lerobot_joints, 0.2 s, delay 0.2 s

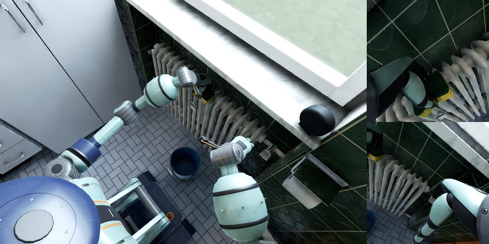R joints 127 36 -99 97 -92 81 -119, 570 -132 853, 0 0 -100, 100 0 0, 96, tips 15 -12 123, 21 106 124, 4 106 125, -13 107 122. L joints 81 18 -41 66 36 -88 26, 744 179 760, 9 0 -100, -100 1 -9, 44, tips 16 -13 125, 21 -73 126, 4 -71 125, -13 -68 122. Torso joints 21. Camera 269 -204 1554, 31 36 -88, 75 -66 0
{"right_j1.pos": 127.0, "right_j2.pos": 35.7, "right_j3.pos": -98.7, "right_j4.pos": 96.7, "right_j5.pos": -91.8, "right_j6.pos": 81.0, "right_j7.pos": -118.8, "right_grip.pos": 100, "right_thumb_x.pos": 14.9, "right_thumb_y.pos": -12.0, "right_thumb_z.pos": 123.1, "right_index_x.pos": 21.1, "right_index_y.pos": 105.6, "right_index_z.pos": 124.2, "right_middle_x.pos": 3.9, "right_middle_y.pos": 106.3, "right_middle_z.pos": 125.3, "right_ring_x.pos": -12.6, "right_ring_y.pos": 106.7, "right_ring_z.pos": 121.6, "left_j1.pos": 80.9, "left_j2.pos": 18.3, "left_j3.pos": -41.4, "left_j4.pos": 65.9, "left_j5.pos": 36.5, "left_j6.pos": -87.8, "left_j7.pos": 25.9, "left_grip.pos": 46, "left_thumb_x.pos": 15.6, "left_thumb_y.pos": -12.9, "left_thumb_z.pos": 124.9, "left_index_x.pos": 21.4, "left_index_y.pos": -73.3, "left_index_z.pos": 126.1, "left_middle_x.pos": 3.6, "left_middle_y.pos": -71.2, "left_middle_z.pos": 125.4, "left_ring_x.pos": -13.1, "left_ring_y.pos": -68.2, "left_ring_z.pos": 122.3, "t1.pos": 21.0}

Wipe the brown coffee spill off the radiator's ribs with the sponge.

{"right_j1.pos": 126.9, "right_j2.pos": 35.7, "right_j3.pos": -98.7, "right_j4.pos": 96.7, "right_j5.pos": -91.8, "right_j6.pos": 81.0, "right_j7.pos": -118.8, "right_grip.pos": 100, "right_thumb_x.pos": 14.9, "right_thumb_y.pos": -12.0, "right_thumb_z.pos": 123.1, "right_index_x.pos": 21.1, "right_index_y.pos": 105.6, "right_index_z.pos": 124.2, "right_middle_x.pos": 3.9, "right_middle_y.pos": 106.3, "right_middle_z.pos": 125.3, "right_ring_x.pos": -12.6, "right_ring_y.pos": 106.7, "right_ring_z.pos": 121.6, "left_j1.pos": 83.0, "left_j2.pos": 13.8, "left_j3.pos": -42.1, "left_j4.pos": 51.8, "left_j5.pos": 35.0, "left_j6.pos": -78.9, "left_j7.pos": 21.3, "left_grip.pos": 31, "left_thumb_x.pos": 15.1, "left_thumb_y.pos": -21.0, "left_thumb_z.pos": 123.7, "left_index_x.pos": 21.4, "left_index_y.pos": -70.4, "left_index_z.pos": 125.7, "left_middle_x.pos": 3.6, "left_middle_y.pos": -70.2, "left_middle_z.pos": 125.4, "left_ring_x.pos": -12.9, "left_ring_y.pos": -65.6, "left_ring_z.pos": 121.8, "t1.pos": 21.0}
